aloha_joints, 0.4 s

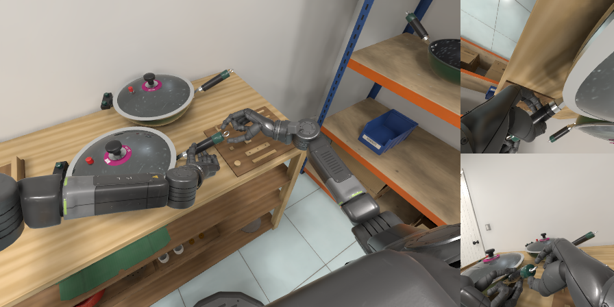R joints 13 31 -4 87 107 -49 -24, 512 -205 153, 15 88 -45, 88 8 46, 17, tips 15 25 124, 15 69 125, 6 43 74, -10 40 66, -21 39 60. L joints 75 8 -112 92 8 -50 -53, 520 -110 106, 97 -25 -2, 13 44 89, 24, tips 15 -27 124, 24 -66 125, 7 -65 125, -10 -43 55, -22 -42 51. Torso joints 384. Base. Head -22 50. Camera 63 -32 632, 60 -24 -77, -38 -93 0
[1.313, 0.136, -1.960, 1.606, 0.146, -0.881, -0.921, 0.25, 0.015, -0.027, 0.124, 0.024, -0.066, 0.125, 0.007, -0.065, 0.125, -0.010, -0.043, 0.055, -0.022, -0.042, 0.051, 0.233, 0.533, -0.065, 1.514, 1.866, -0.861, -0.421, 0.17, 0.015, 0.025, 0.124, 0.015, 0.069, 0.125, 0.006, 0.043, 0.074, -0.010, 0.040, 0.066, -0.021, 0.039, 0.060, 0.384, 0.000, 0.000, 0.000, -0.385, 0.871]

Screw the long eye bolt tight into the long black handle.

[1.313, 0.135, -1.960, 1.607, 0.145, -0.882, -0.921, 0.10, 0.017, -0.042, 0.120, 0.023, -0.060, 0.124, 0.006, -0.055, 0.121, -0.010, -0.043, 0.056, -0.021, -0.042, 0.051, 0.422, 0.384, 0.059, 1.146, 2.031, -1.369, -1.208, 0.17, 0.015, 0.025, 0.124, 0.015, 0.069, 0.125, 0.006, 0.043, 0.074, -0.010, 0.040, 0.066, -0.021, 0.039, 0.060, 0.384, 0.000, 0.000, 0.000, -0.385, 0.871]
